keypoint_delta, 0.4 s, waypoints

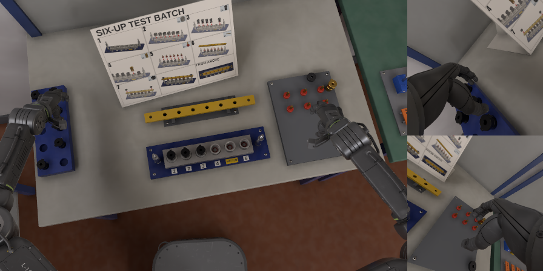R 318 987 296, 0 100 0, -6 0 100, 52, tips 13 7 105, 20 71 105, 6 72 105, -8 33 56, -18 32 50. L -448 1085 371, 0 100 -1, -5 -1 -100, 52, tips 13 -7 104, 20 -72 105, 5 -72 105, -8 -34 55, -17 -33 50. Base. Camera 1170, 0 97 25, 100 0 0

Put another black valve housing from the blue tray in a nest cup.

R500500500t500500500i500500500m500500500r500500500l500500500 L453523513507501507495500498t500499500i500500500m500500500l500500500 B500500500
